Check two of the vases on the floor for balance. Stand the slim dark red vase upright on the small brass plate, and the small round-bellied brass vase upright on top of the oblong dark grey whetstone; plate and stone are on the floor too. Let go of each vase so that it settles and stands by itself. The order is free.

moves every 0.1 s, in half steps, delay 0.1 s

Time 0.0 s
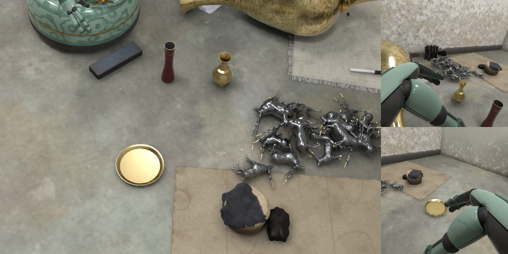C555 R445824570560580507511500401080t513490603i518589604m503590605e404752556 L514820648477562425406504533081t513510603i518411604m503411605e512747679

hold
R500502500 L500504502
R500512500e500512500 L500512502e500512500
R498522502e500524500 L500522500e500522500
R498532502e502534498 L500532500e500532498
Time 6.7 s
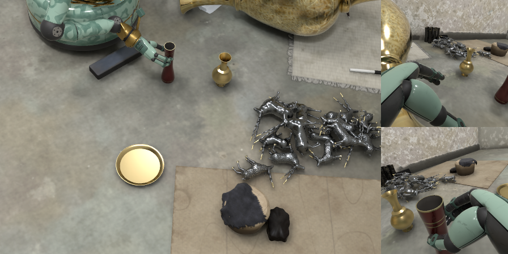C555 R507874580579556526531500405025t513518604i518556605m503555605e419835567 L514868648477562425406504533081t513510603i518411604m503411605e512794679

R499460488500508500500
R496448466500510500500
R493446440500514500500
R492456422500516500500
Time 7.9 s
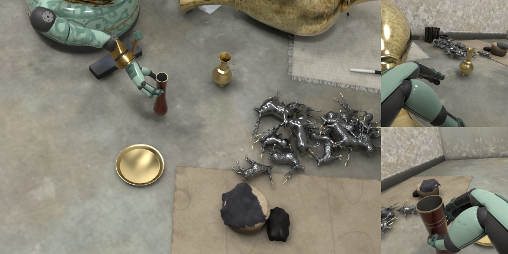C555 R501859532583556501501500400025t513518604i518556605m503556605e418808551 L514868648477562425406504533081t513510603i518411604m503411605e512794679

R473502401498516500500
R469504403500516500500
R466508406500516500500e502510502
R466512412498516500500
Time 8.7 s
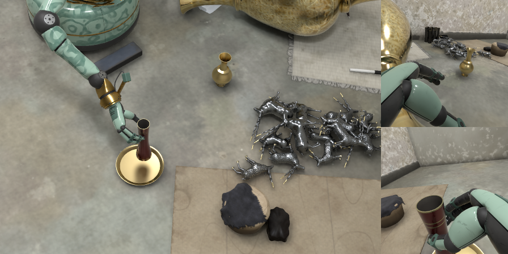C555 R489864494581556484481500402025t513518604i518556605m503556605e420811551 L514868648477562425406504533081t513510603i518411604m503411605e512794679

R489528488498506502500
R496516496
R496504500500502500500
hold
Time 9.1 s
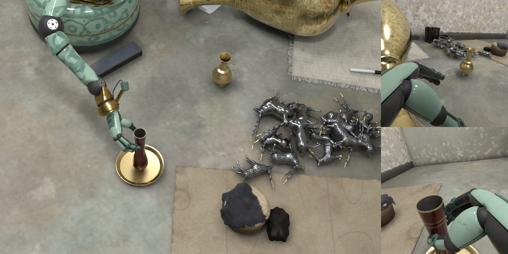C555 R487869491580556481477500403025t513518604i518556605m503556605e422817553 L514868648477562425406504533081t513510603i518411604m503411605e512794679

hold
hold
hold
hold
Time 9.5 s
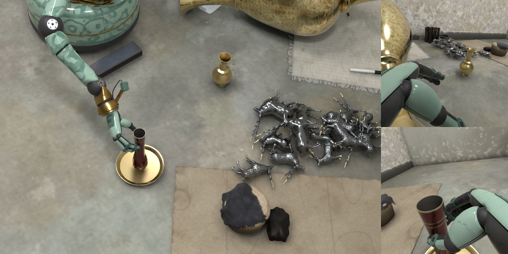C555 R487869491580556481477500403025t513518604i518556605m503556605e422817553 L514868648477562425406504533081t513510603i518411604m503411605e512794680

R500496502
hold
Rt504517496i499489497
hold
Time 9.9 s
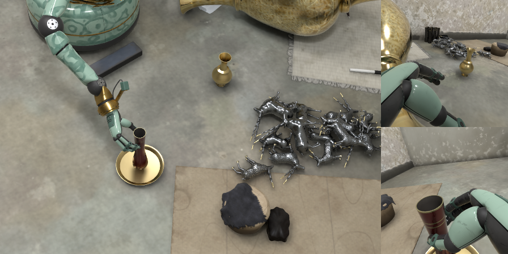C555 R487869491580556481477500403025t513518604i518556605m503556605e422817553 L514868648477562425406504533081t513510603i518411604m503411605e512794679

hold
R498500500
R498504502
R498508502500500502500
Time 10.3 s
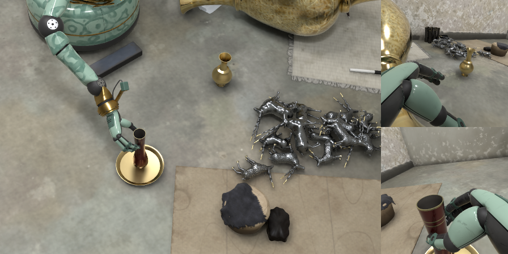C555 R487870491580556481477500403025t514518604i518557605m503555605e422817553 L514868648477562425406504533081t513510603i518411604m503411605e512794679

R500508502t501517496
R500508502
R500508502
R500508502
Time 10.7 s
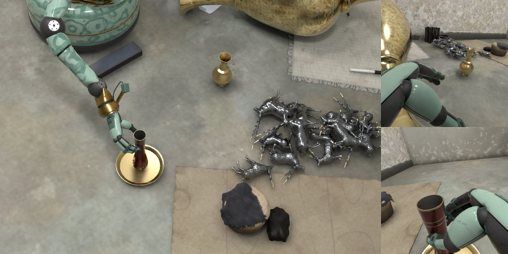C555 R487872491580557481477500403025t514518604i518556605m503555605e422819553 L514868648477562425406504533081t513510603i518411604m503411605e512794679

R498508502
R498506502
hold
hold
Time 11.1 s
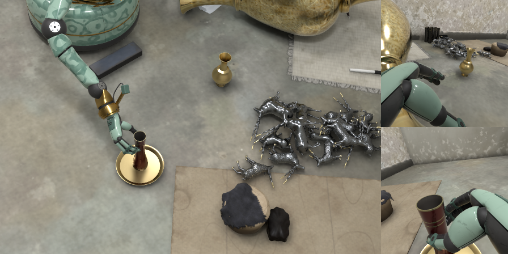C555 R487874492580557481477500403025t514518604i518556605m503555605e423821554 L514868648477562425406504533081t513510603i518411604m503411605e512794679

Rt500510498i500494498m500497499
R500498500t500502500i500499500m500499500
Rt500499500i500501500m500501500
Rt500498500i500502500m500503500
Rt500497500i500504500m500504500
Rt500495500i500507500m500509500
Rt500488500i500514500m500515500
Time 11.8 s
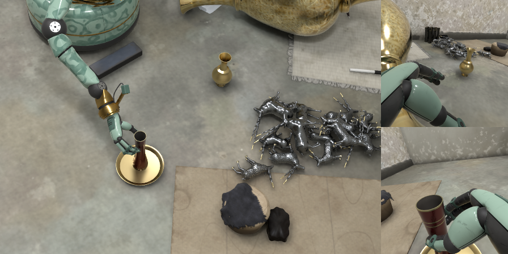C555 R487874492580557481477500403031t514515605i518559605m503558605e423821554 L514868648477562425406504533081t513510603i518411604m503411605e512794679

Rt499490500
Rt499494500
Rt499499500
R494496502
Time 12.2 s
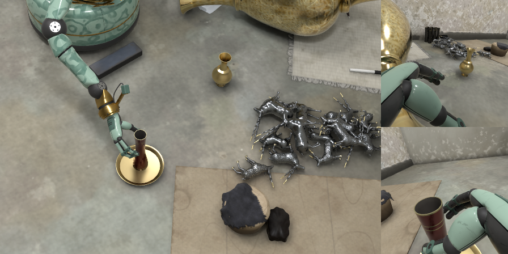C555 R487874492580557481477500403055t513504605i518572605m503572605e423821554 L514868648477562425406504533081t513510603i518411604m503411605e512794679

R474482509500502500500t500501500
R457464518
R455454528500502500500e444448499
R460450538500504500500e444452507
